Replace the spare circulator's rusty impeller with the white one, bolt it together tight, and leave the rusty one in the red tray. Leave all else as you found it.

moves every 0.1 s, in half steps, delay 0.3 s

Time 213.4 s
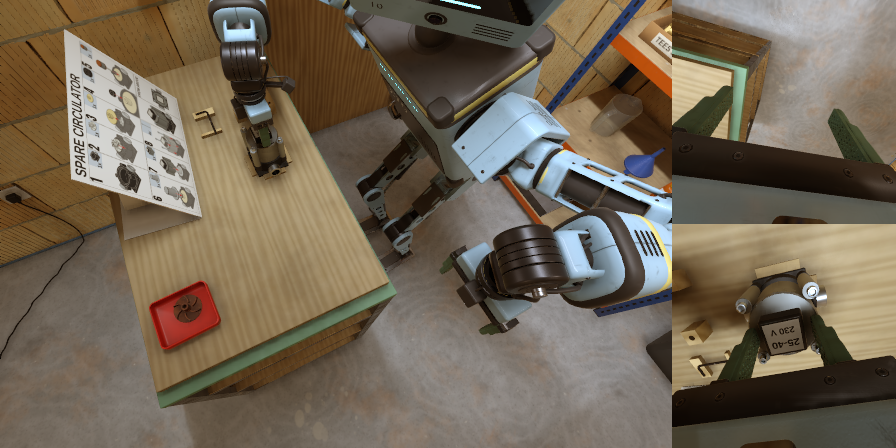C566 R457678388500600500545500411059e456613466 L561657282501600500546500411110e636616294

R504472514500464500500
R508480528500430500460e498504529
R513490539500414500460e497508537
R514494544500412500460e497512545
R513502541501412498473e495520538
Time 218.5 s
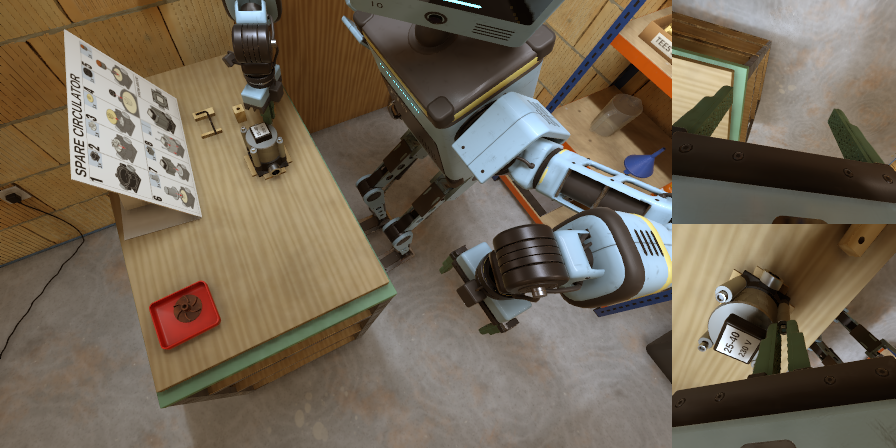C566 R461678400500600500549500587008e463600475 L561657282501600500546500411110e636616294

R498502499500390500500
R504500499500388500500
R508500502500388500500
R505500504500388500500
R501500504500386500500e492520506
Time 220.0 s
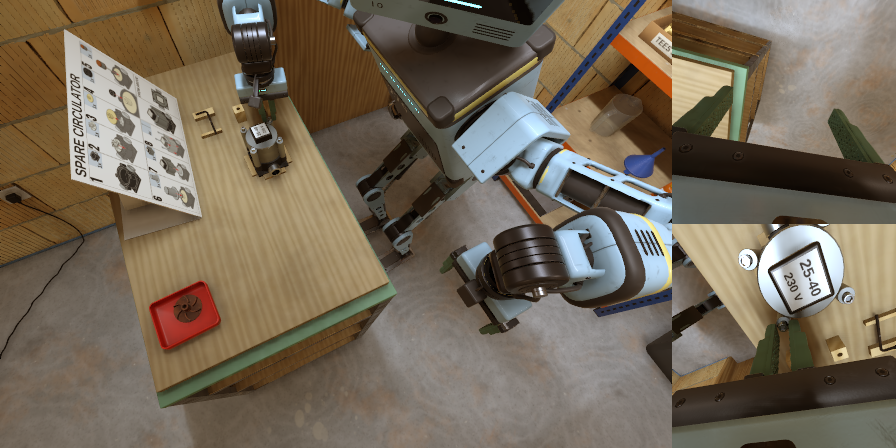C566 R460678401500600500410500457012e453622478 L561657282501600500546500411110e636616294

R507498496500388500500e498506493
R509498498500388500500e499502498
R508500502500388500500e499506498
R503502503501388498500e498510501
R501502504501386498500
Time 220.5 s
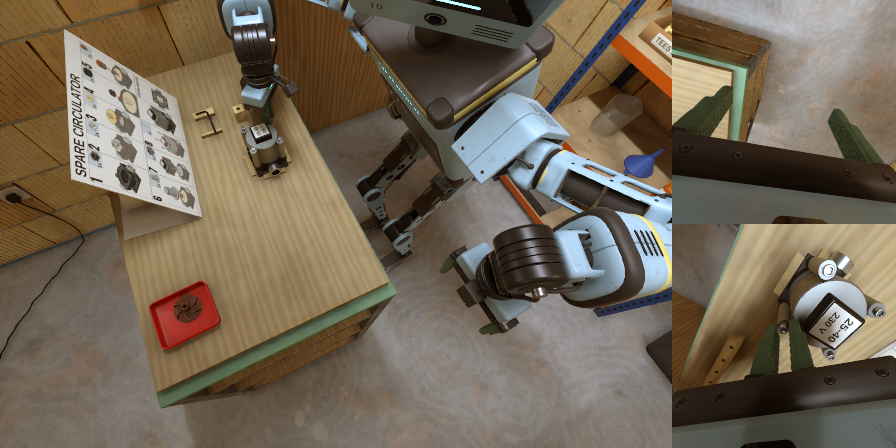C566 R461678400500600500492500400012e452625477 L561657282501600500546500411110e636616294

R499500504500386500500
R498500501500388500500e497514497
R495500496500388500500
R495500494500408500500
R499502496500452500500
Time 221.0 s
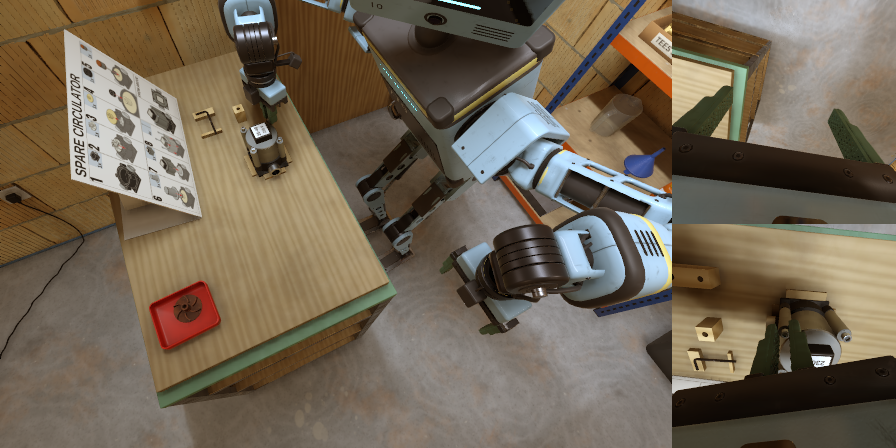C566 R461678401500600500583500444012e451629478 L561657282501600500546500411110e636616294

hold
R500500500
hold
R500500500500522500487e502492501
R500498500500570500500
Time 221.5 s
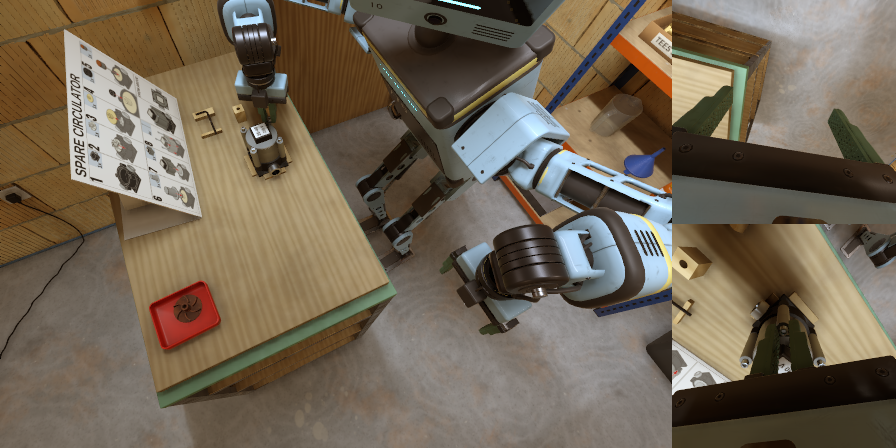C566 R461678400500600500600500493012e450631477 L561657282501600500546500411110e636616294

R500498500500606500500e504482499
R500498500500618500500
R500498500500620500500
R500498500500622500500e505480504
R500498500500620500500
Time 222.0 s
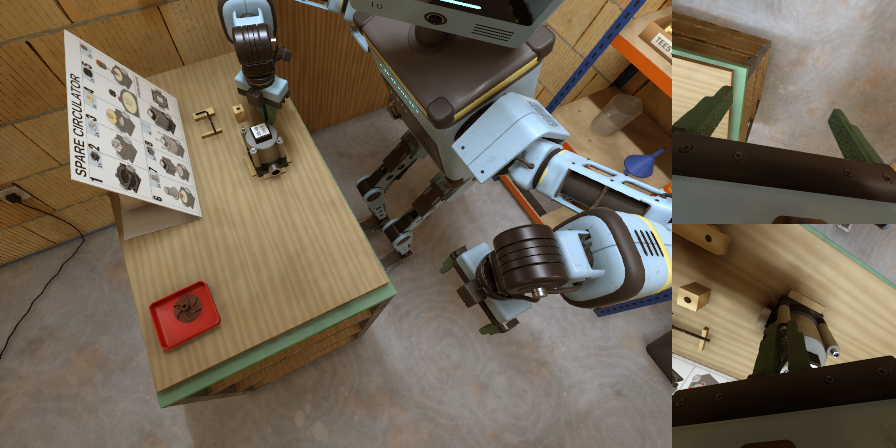C566 R461678400500600500581500441009e451628477 L561657282501600500546500411110e636616294

R500498500502620501500
R500498500502622501500e506478500
R500498500499620502500
R500498500499620502500
R499498502500620500500e506482500
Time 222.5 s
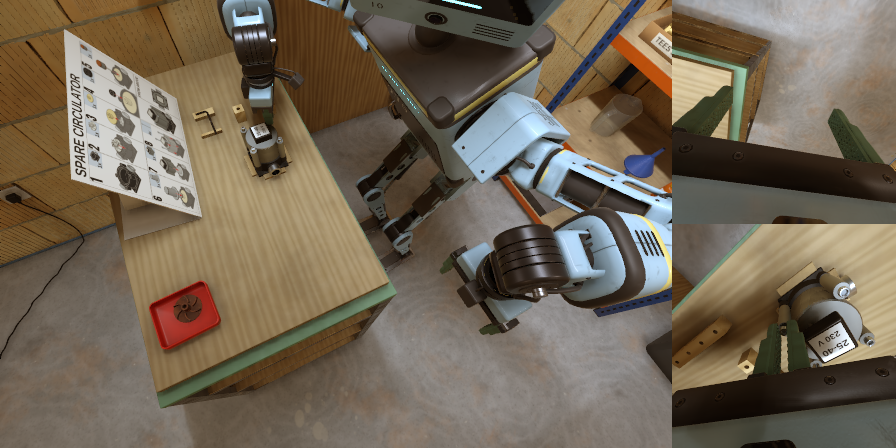C566 R461678400500600500482500402008e452623477 L561657282501600500546500411110e636616294

R499498502500620500500
R499498502502622501500
R499498502502622501500e509476498
R500498500500620500500
R500498500500620500500
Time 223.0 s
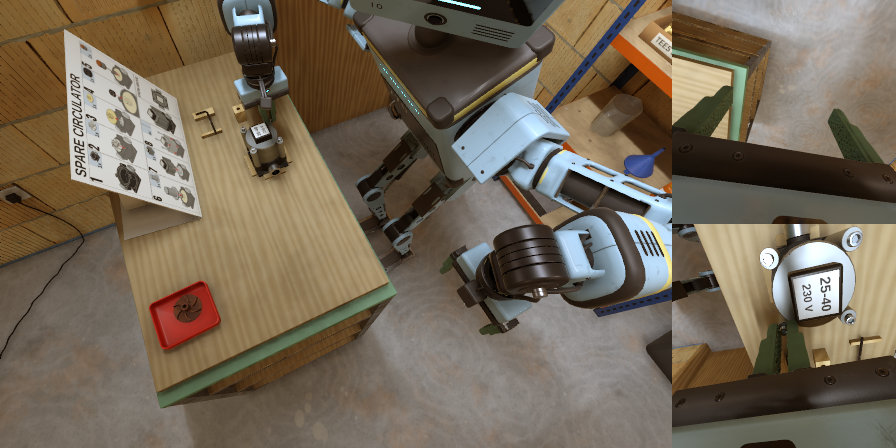C566 R461678400500600500404500473008e454619477 L561657282501600500546500411110e636616294

R502498501502620501500e509476497
R502498501502620501500
R502498501502620501500e513470498
R502498501500620500500
R502498501500622500500
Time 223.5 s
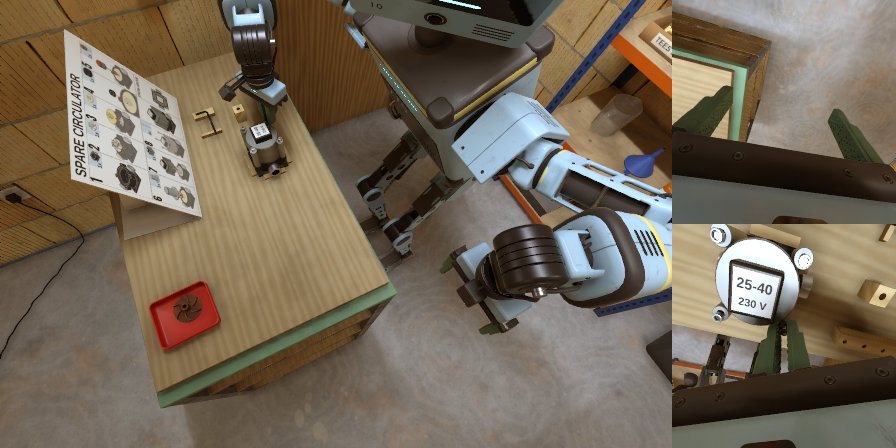C566 R461678400500600500434500575008e456613477 L561657282501600500546500411110e636616294

R502498501502622501500e514470494
R502498501502620501500
R502498501500574500510e503494497
R500498500500482500504
R500498500500410500500
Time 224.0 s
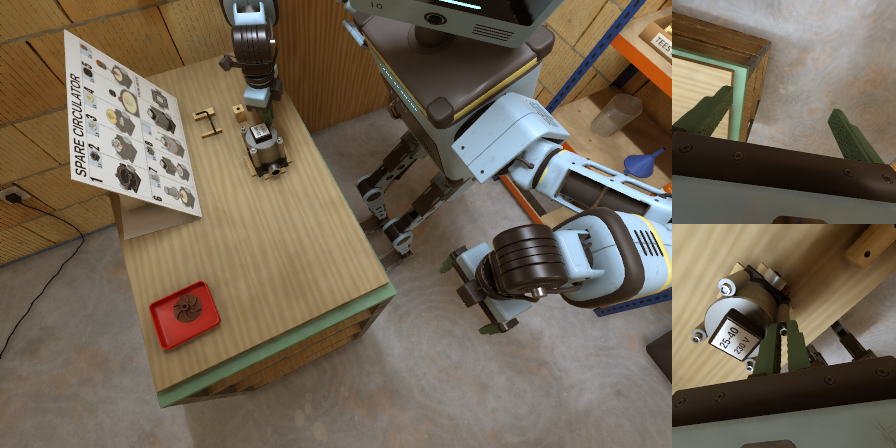C566 R460678400500600500539500592008e460605476 L561657282501600500546500411110e636616294

R502500499500382500500
R506502502500378500500
R505502504500378500500
R503500505500380500500e491522508
R499500504500380500500
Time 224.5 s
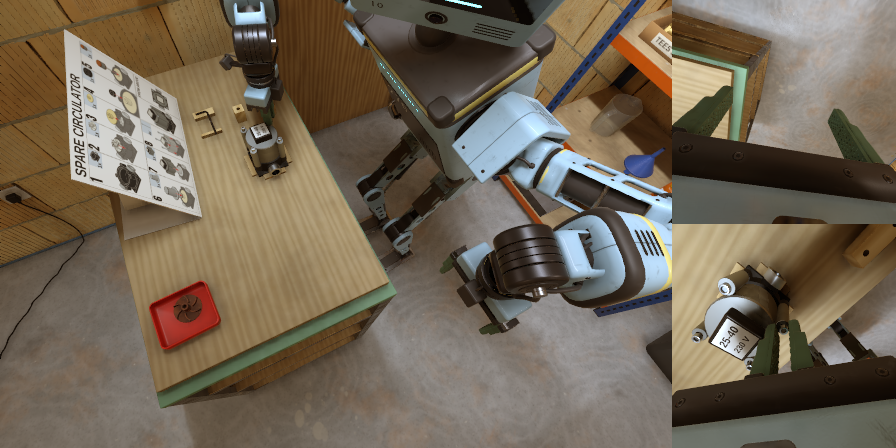C566 R461678400500600500496500600012e456612477 L561657282501600500546500411110e636616294

R497500503501380498500
R495500503501380498500e493520504
R495500503500380500500
R496500501500378500500
R496500499500378500500e494518500
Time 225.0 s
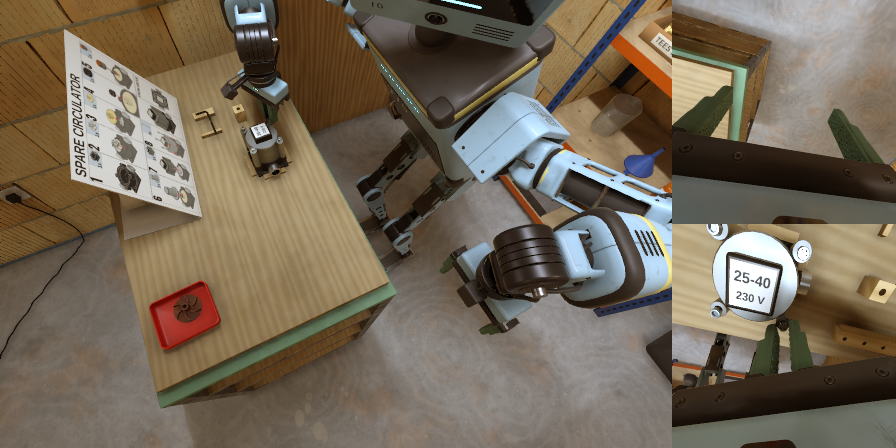C566 R461678401500600500408500540012e454618478 L561657282501600500546500411110e636616294

R495500496500380500500
R497500497500380500500
R502502494501380498500e495514496
R504500495501382498500
R507498496500386500500e499502498
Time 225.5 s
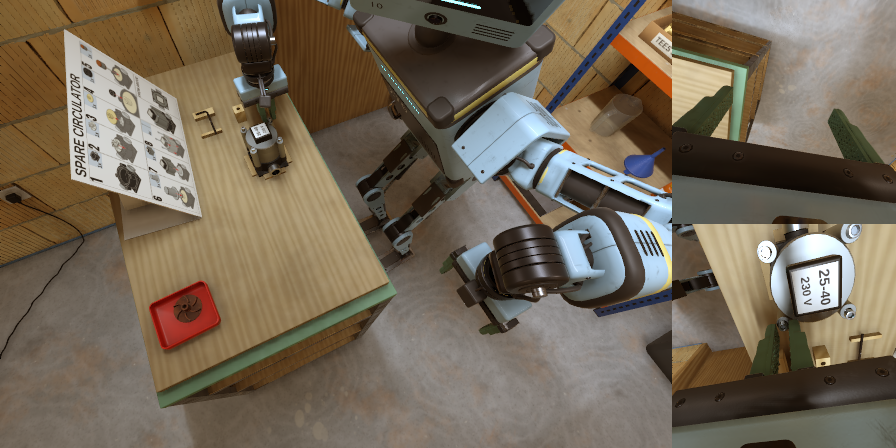C566 R460678401500600500424500435012e452624478 L561657282501600500546500411110e636616294

R508500500500388500500
R505500504500384500500e498510501
R503502505501382498500
R499500504501382498500e498512501
R498500501500384500500
